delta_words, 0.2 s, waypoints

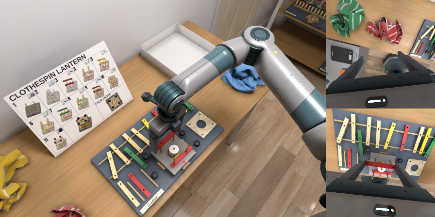R 32 770 380, 0 100 0, 69 0 72, 114. L -271 594 -49, 0 100 0, 37 0 93, 128. Base. Camera 898, 2 83 56, 100 -3 0

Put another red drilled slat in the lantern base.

R down 37 tipaway 0 close 10 L right 0 tipaway 0 B500500500
